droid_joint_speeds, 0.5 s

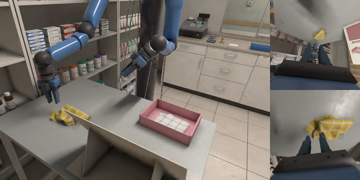R joints -2 33 49 4 -81 -20, 622 -181 915, 1 6 -100, -36 93 6, 31. L joints 9 -17 129 40 -90 -59, 397 118 1068, 37 -60 -71, 85 53 0, 27. Torso joints 836. Base. Camera 1089 553 1439, -76 -41 -50, -50 87 4

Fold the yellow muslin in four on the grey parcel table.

[0.01, -0.01, 0.02, -0.11, -0.02, -0.12, 0.67, 0.00, 0.00, 0.00, 0.00, 0.00, 0.00, 0.71, 0.000, 0.000, 0.000, 0.000]
